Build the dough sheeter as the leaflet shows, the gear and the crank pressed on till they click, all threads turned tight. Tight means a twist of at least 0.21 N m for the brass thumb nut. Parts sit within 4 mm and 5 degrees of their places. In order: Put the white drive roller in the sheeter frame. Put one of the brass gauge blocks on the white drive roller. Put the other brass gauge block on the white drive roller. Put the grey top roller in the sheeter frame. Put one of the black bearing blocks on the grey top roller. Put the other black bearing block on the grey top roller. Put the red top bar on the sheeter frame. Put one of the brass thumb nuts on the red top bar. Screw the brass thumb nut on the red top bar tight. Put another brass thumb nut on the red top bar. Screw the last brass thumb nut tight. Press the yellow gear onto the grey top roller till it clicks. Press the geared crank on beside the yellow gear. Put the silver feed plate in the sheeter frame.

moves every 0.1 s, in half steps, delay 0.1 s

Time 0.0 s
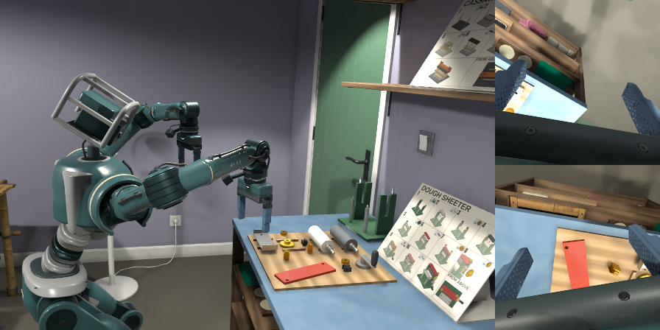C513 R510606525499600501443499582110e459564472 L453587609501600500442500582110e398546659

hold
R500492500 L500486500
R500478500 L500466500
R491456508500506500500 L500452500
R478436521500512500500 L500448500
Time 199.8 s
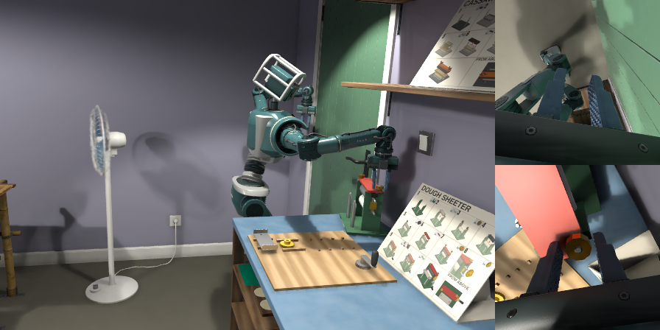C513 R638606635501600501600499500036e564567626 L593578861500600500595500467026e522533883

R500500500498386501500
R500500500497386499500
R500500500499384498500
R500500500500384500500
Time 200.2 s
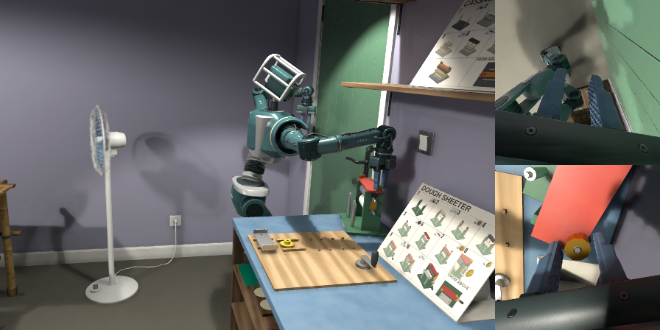C513 R638606635501600501567498574036e564566626 L593577861500600500595500467026e522533883

R500500500498386501500e503506498
R500500500497386499500
R500500500497384499500
R500500500498384501500
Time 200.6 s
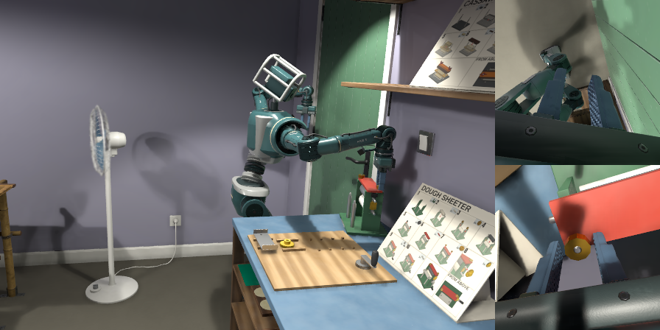C513 R638606635501600501491499600036e564567626 L593577861500600500595500467026e522533883

R500500500500384500500
R500500500500386500500
R500500500497386499500
R500500500497396499500
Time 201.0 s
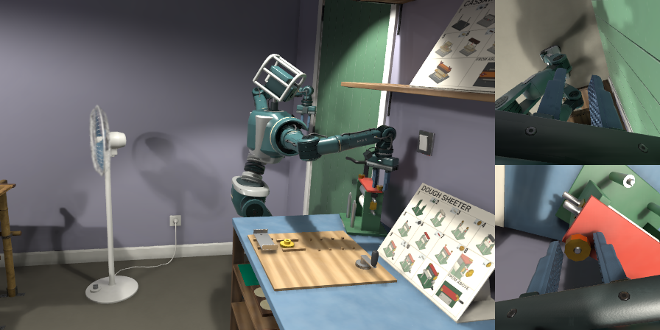C513 R638606635501600501420500560036e564567626 L593577861500600500595500467026e522533883

R500500500500416500500
R500500500500446500500
R500500500500476500500
hold
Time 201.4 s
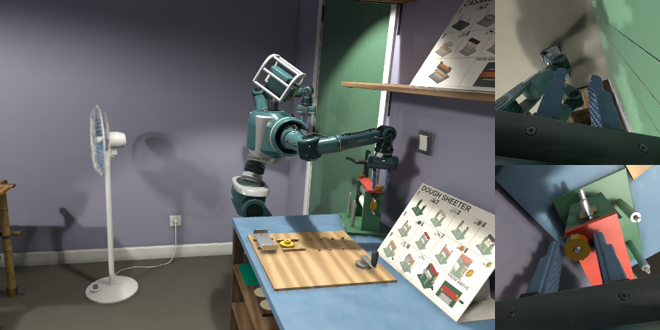C513 R638606635501600502402501521036e564567626 L593577861500600500595500467026e522533883

R500500500500500500500
R500500500500500500476
hold
hold
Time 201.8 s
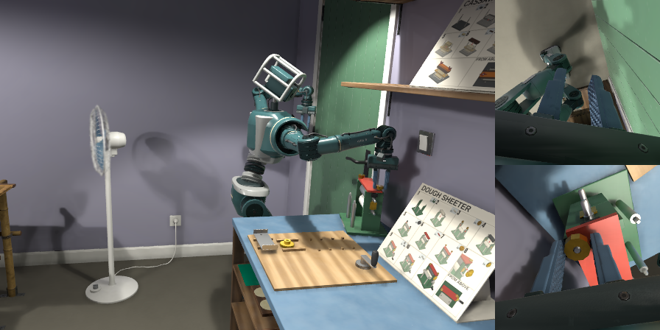C513 R638606635501600502402501521026e564567626 L593577861500600500595500467026e522533883

hold
R500500500500512500500
R500500500500534500500
R500500500500562500500e502508499 Le501500502
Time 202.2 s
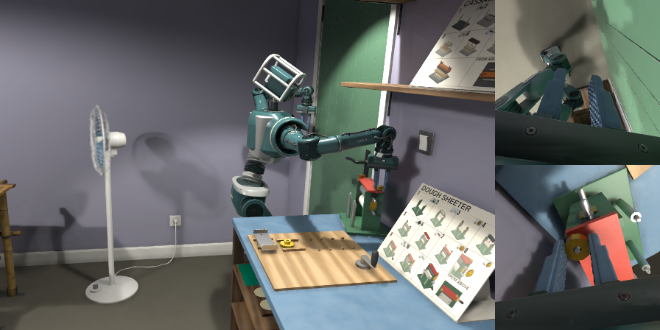C513 R638606635501600501405501532025e564566626 L593577861500600500595500467026e522533883

R500500500500588500500
R500500500500602500500
R500500500503608501500
R500500500503610501500
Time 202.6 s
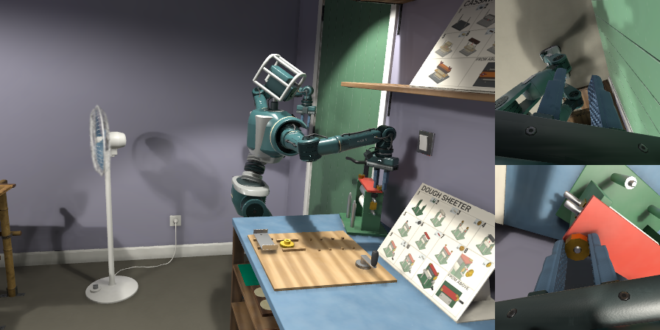C513 R638606635501600501447500585025e564567626 L593577861500600500595500467026e522533883

R500500500503610501500
R500500500503610501500
R500498500503610501500
R500498500504610500500
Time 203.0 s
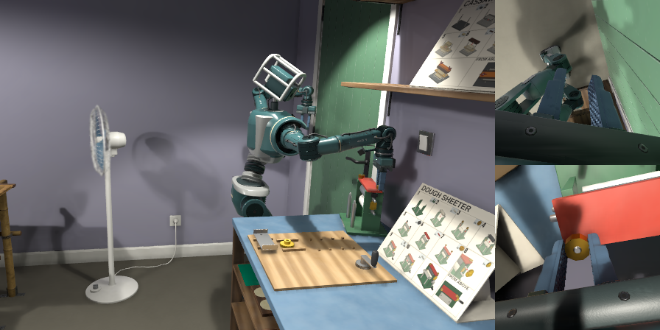C513 R638606635501600500524500597025e565567626 L593577861500600500595500467026e522533883

R500498500503612498500
R500498500502612499500
R500498500502610499500
R500498500503610498500e499506498
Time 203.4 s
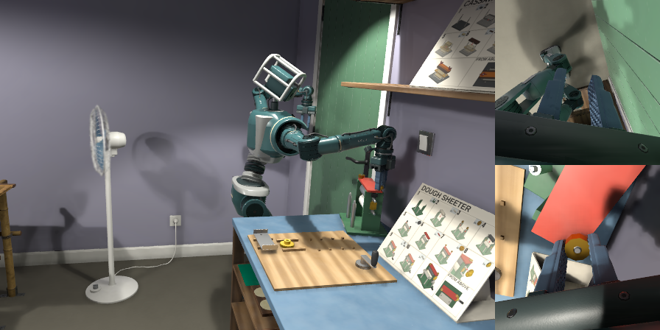C513 R638606635500600500587499550025e565566626 L593577861500600500595500467026e522533883

R500498500503610498500
R500498500502610499500
R500498500502610499500
R500498500502598499500
